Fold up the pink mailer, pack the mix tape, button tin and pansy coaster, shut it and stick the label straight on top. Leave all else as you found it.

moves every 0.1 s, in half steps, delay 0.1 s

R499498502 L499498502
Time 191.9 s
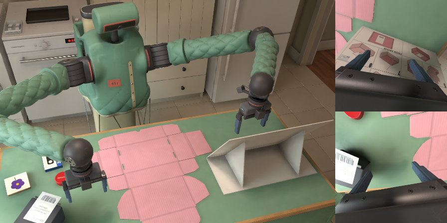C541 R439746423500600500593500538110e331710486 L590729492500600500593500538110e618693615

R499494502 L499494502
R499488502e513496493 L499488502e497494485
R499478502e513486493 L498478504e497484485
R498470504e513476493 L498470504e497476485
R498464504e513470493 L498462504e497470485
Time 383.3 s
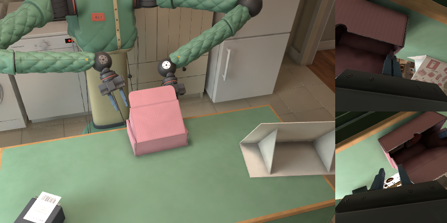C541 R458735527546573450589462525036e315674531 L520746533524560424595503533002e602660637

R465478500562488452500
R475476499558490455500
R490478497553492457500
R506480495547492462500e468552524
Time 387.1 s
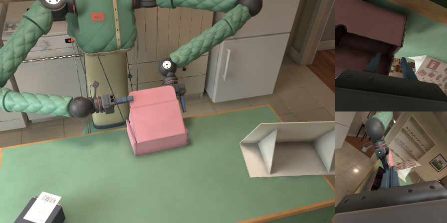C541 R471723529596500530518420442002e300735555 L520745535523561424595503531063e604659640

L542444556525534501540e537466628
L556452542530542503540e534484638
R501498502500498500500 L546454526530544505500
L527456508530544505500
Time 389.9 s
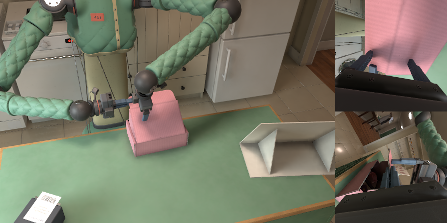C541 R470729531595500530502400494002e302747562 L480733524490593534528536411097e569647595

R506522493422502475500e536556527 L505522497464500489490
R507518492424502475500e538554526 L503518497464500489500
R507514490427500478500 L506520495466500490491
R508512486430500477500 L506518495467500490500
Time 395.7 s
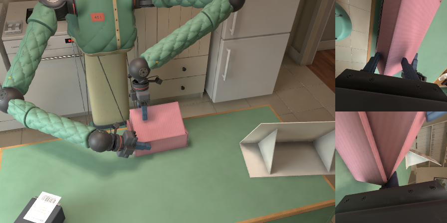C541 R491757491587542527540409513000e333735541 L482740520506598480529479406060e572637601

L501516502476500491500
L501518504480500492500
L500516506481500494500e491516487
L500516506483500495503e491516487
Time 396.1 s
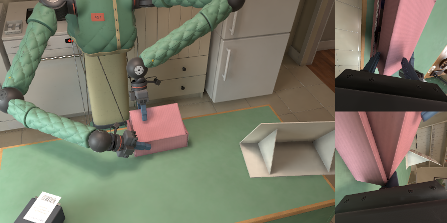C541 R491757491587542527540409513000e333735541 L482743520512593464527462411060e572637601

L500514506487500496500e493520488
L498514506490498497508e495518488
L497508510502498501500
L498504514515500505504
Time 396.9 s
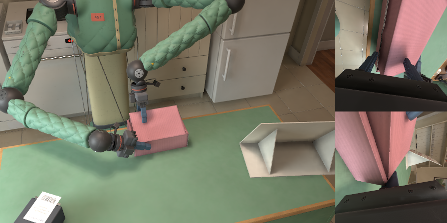C541 R491757491587542527540409513000e333735541 L481747524508596475528473408073e572639600

L497514510532500512500e491534481
L498518508519500506500
L498522506
L498522506504500501500
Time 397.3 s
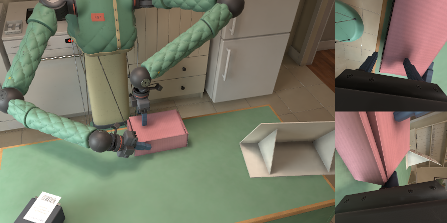C541 R491757491587542527540409513000e333735541 L480750526501600498529498404072e571643598

L498516506
hold
hold
hold
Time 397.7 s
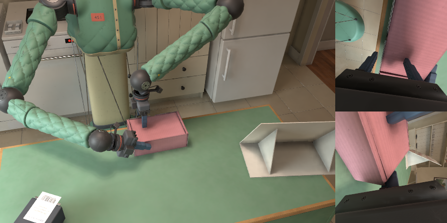C541 R491757491587542527540409513000e333735541 L480752526500600499529499404073e571645598

R482484478499500502500 L501472502502496501500
R459468454498500508500 L504440499502488501468e497482503
R431452450495500515500 L510428488502468501500e496472505
R413446462493500523500 L515440479502448501500e494480500
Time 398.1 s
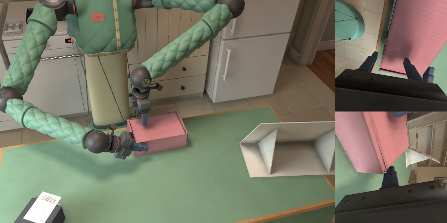C541 R487755486586544527542410513000e332733540 L481747525500600499533499406072e572642599

R398444465489500530500 L524456470500432500500e491490495
R389442465487496536524 L530464463500418500500e491490495
R395444466482482539500 L533468460500412500500e488490492
R407448470475466543500 L533470460500410500500e484490489
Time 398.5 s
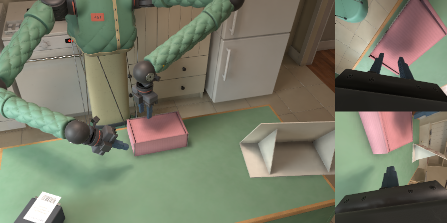C541 R466743478575562523559422520000e320715536 L485737519500600500573500432041e571636601

R421450472465444548500 L530470461500412500500e483488488
R426450469457426552500 L530468461500414500500e483488488
R431456467454422555500 L532468462498414499500e479488485
R429464460450430554500 L529470465498418499500e479490485
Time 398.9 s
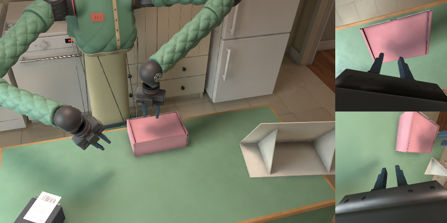C541 R447734471540588526565453559024e322696530 L492731510500600501600500491041e569631601

R422484445441450549500 L518478480498450499500
R413500428430466546500e487448500 L506490495500482500500
R410512419423476540500e471466508
R411516413420482537500e465484512 Le492514485
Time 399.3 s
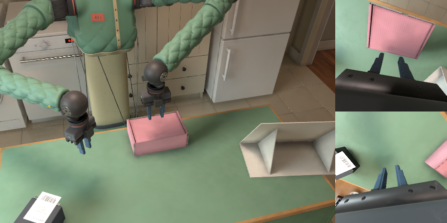C541 R430730458500600492544507590024e321680529 L496727504500600500595500530041e567627601

R410522410421484535500e464500514 Le490516484
R417520415423486533500e469512514
R449512447449490522500e486514506 Le495516488
R486504485481494509500
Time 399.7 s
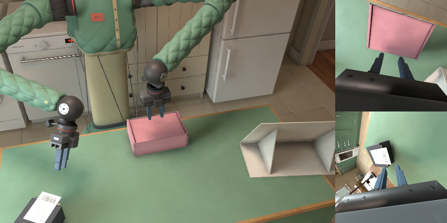C541 R411734439481577439525564573024e310677533 L496727504500600500596499530041e567627600

hold
hold
hold
hold
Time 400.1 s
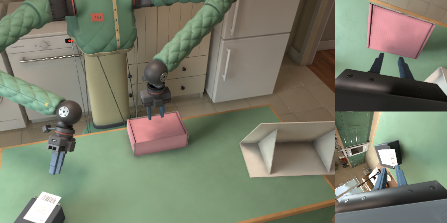C541 R409735437479571433521571568024e309678533 L496727504500600500596500529041e567627601

R501498504
hold
hold
hold
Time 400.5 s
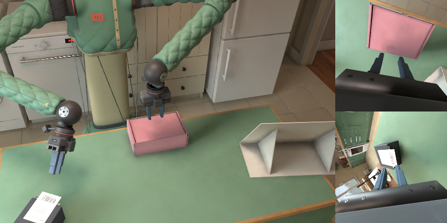C541 R409735437479571433521571568024e309678534 L495727504500600500596499529041e567627601

R501524498468502509500e526510489
R497550495438502519500e531532488
R498562493424500525500e546558485
R497562489421500526500e557574484
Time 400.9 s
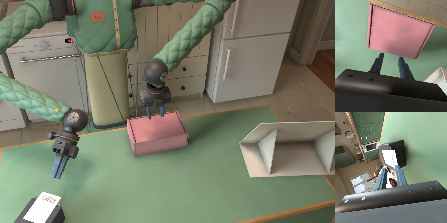C541 R408742436473547416514588545024e311680533 L496727505500600500596500529041e567627601

R494552484429498522500e563572484
R492534470452498515500e554554487
R487512459470500508500e545532489
R485500458
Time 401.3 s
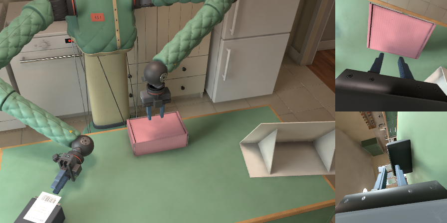C541 R406753430470503405501600503024e319691531 L496727504500600500596499529041e567627600

R489496467
hold
R501498498499500502476
hold
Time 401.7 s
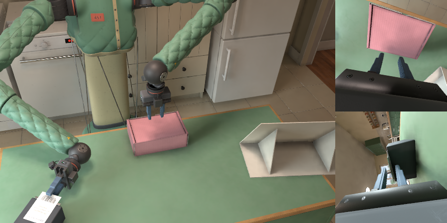C541 R404753424470500405500600500024e321693530 L496727505500600500596500529041e567627601

R501496502
hold
hold
hold
R503470509
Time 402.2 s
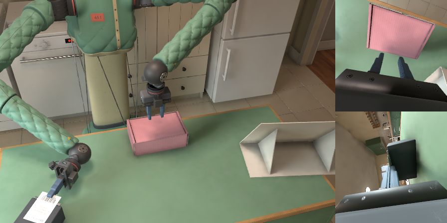C541 R404752424470499405500600499000e322693530 L496727504500600500596500529041e567627601

R506440516e496478499
R510418530e494468498
R516414538500498500500e492468500
R533424556500494500500e496474499
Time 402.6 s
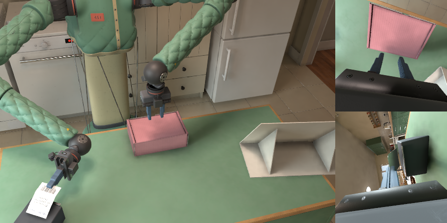C541 R406740428470500405500600500000e319687530 L496727504500600500596499529041e567627601

R553442574500490500500e507484496
R569466590500486500500e514494494
R578488596500484500500e528502490
R583498598498484499500e535510488
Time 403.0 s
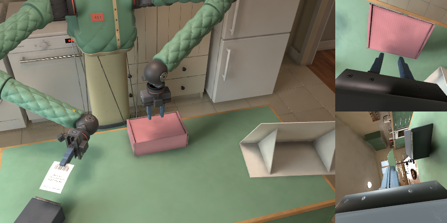C541 R417731444478501402500600501000e316681531 L496727505500600500596500529041e567627601

R588494602498482499500e539510487
R587498606500482500500e544512486
R584496603500482500500e548510485
R587498601498480499500e555516485
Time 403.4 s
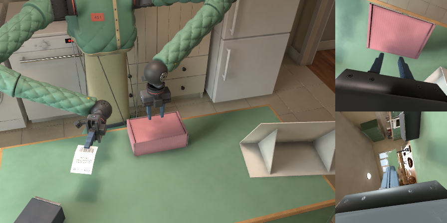C541 R435730465491501400500600501000e322682529 L496727504500600500596500529041e567627600

R585498601498482499500e555516485
R584498602499482502500e561514485
R584496602499482502500e565516486
R584498602500482500500e569520487
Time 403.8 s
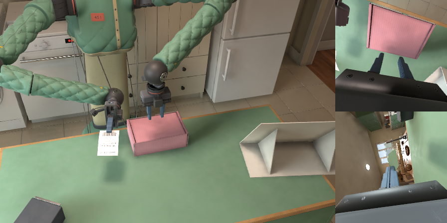C541 R453730487505500400500600500000e333684526 L496727504500600500596500529041e567627600

R585496601500482500500e574520489
R583496600500482500500e578516490
R581498598498482499500e578518492
R581506593498482499500e583522496
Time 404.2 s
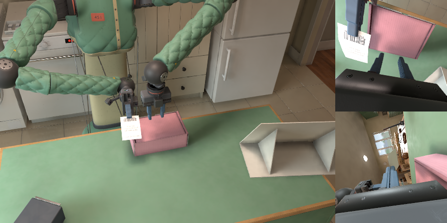C541 R471730508518500402500600500000e348686523 L496727505500600500596500529041e567627600

R575516583500486500500e580528499
R568534566500490500500e580536503
R554544543
R530530524
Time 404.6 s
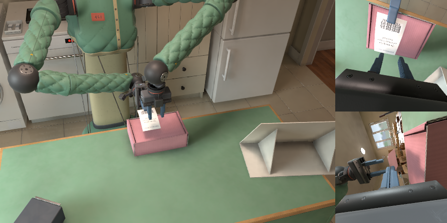C541 R487736523527500404500600500000e365692523 L496727505500600500596500529041e567627600

hold
hold
hold
hold
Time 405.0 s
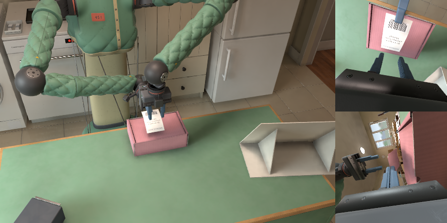C541 R489739525527500404500600500000e370695524 L496727505500600500596500529041e567627600

hold
hold
R496496499
hold
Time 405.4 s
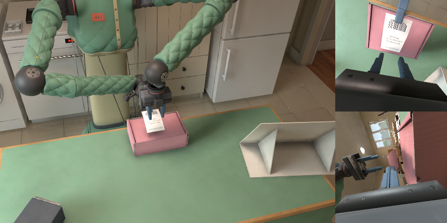C541 R490739525527500404500600500000e371695524 L496727505500600500596500529041e567627600

hold
hold
R497516503504500501500 L492532506498502499500
R494534505508500502500 L489568509498504499500
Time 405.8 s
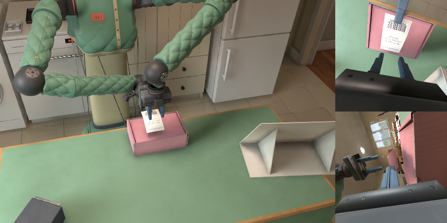C541 R489739525527500404500600500000e370695524 L496727505500600500596500529041e567627600

R495538503511500503500e494524505 L491586510500504500500e491554468
R498530501512500502500e495514503 L494580505e488546471
R498516501510500501500e495512503 L496564505
R498508501508500502500 L497550503
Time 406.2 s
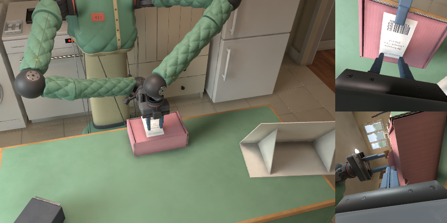C541 R489747525527508404498600508000e369699524 L495745506500600500596500527041e567635597

L499534504
L499524504
L498510501
hold
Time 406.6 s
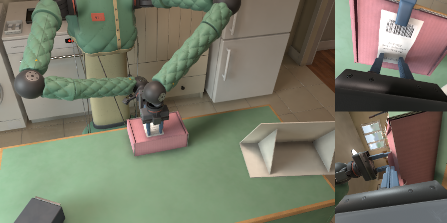C541 R489747525527511404497599510000e369700524 L495751506500600499596500527040e566639595

R497498503
R497498503500500500514
hold
hold
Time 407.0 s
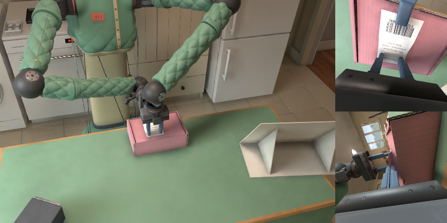C541 R489747525527511404497599511005e369700524 L495751506500600499596500527040e566639595

hold
R496498505
R488496526498498499500
R472492550500494500500e487502500 L497506503
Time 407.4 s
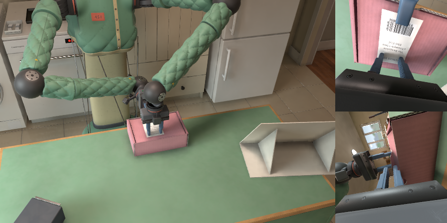C541 R489747526527511404497599510014e369700524 L495751506500600499596500527040e566639595

R448486562500482500500e449482495 L495490509
R426478553500468500540e403460496 L492474519
R407476537500460500540e360440500 L486476540
R395476523499456498538e328428511 L481490555
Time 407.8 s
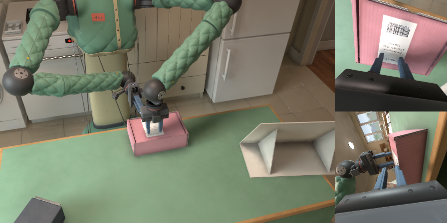C541 R477745537543511410495599510033e358696524 L494749508500600500596500527041e567638595

R398478501499458498500e321426528 L487508544
R401482483500462500500e314424542 L494516521
R402486471499464502500e319432560 L498518506
R405488469500464500500e321442574 L499514502
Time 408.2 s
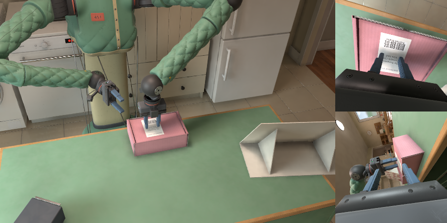C541 R456741536567510426494599508060e322681529 L492751516500600500596500527041e569636598

R404486471500462500500e324450591 L501508502
R404484473500462500500e335468605 L501508502
R409486475499466502500e353484606 L501504504
R443492483499478502500e417494567 L500490508
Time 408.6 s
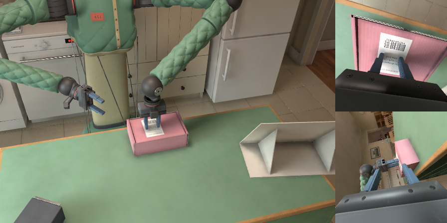C541 R435738530584509446492600505060e285670547 L492752515500600499596500527040e569637598

R481498494e477500520 L497474516
Re501502498 L496478534
L490494553
L489510545
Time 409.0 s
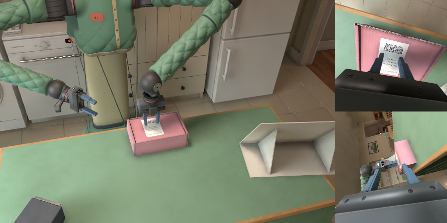C541 R431738528587510452491599505060e273670557 L490749520500600500596500527041e570635600

R499498504 L493520525
L498516508
L501512502
L501508502
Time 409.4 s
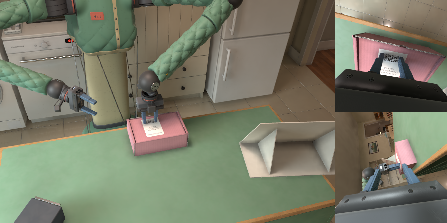C541 R430737528587510451491600505060e273670557 L489752525500600500596500527040e571635600

hold
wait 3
L503508503
R503496503
R505496504
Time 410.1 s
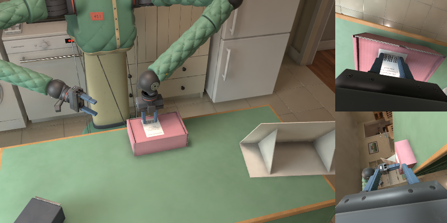C541 R430738528587510452491600505060e273670557 L489752525500600499596500527040e571636600

hold
hold
hold
L516468503e502490509
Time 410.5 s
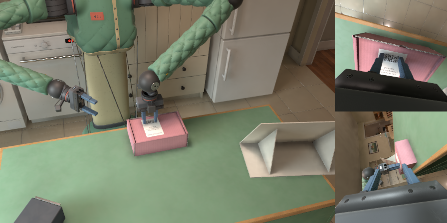C541 R431737528587510452491600505060e274670556 L489752525500600499596500527040e571636600

L530430505e513472527
L550412507e529470544
L570418509e537478551
L581430510e539488551
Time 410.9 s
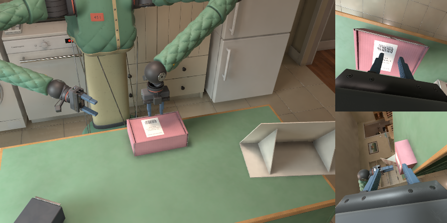C541 R431737528587510452491600505060e273670557 L497739525500600500596500527041e575630607

R501498502 L588434506e537492551
L591436504e536494553
L584440504e530496547
L555460506
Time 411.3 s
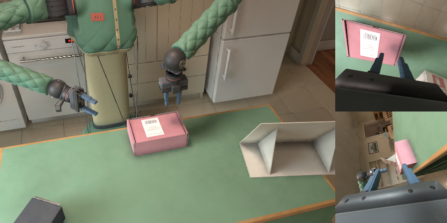C541 R431738528587510452491600505060e273670557 L515725526500600500596500527041e584626621

L517486505
L501498502
hold
hold
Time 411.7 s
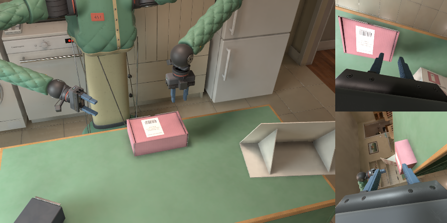C541 R431738528587510452491600505060e273670557 L520722526500600500596500527041e587625626

hold
hold
L503496505
L503498503
hold
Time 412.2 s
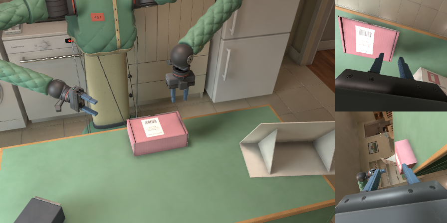C541 R431738528587510452491600505060e273670557 L520722526500600500596500527041e587625626

L501498502
hold
R514476494491496502490e504502493 L519492529500504500520
R535436479476486503500e503512497 L548482571500512500500
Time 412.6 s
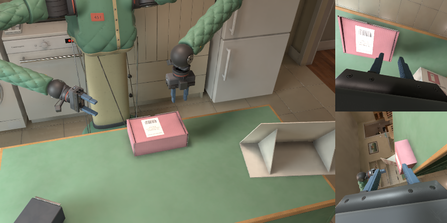C541 R431737528587510452491600504060e273670557 L520722527500600500596500527041e587625626

R562420473463480506500e520514481 L573474605500518500500
R584438477460480507500e554506454 L579474618499518502500
R603460483461480505500e583498431 L578474615500518500500
R613478484463480504500e605498423 L577476611500518500500
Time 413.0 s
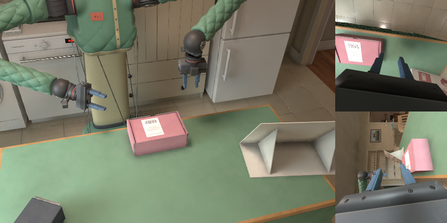C541 R445724522593502463488597478050e278671553 L535717548500600499599500515044e599627648

R618486483463480504500e615500424 L575476610502520499500
R621484486461480505500e619500429 L575472612502520499500
R618490489463480506500e619502438 L573472612502518501500
R618494489463480504500e619504444 L572474614502518501500
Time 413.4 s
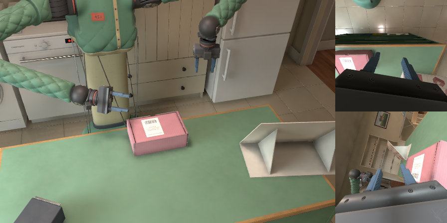C541 R471722519597497477491586450050e300670538 L551712571500600499600500501061e609636678

R619498487465482504500e626506450 L555478588501514498500
R614510488467482505500e628510457 L525490543
R611512485468482503500e628506463 L503494509502502499500
R612514481468484503500e637496468
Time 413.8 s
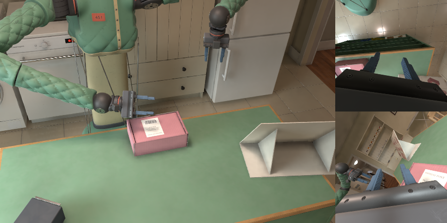C541 R497722516600496493497570429050e325670528 L561709586500600499600500493061e613650701

R615518486467484505500e643490474
R617512491467484505500e649484482
R595504495472486504500
R542502500
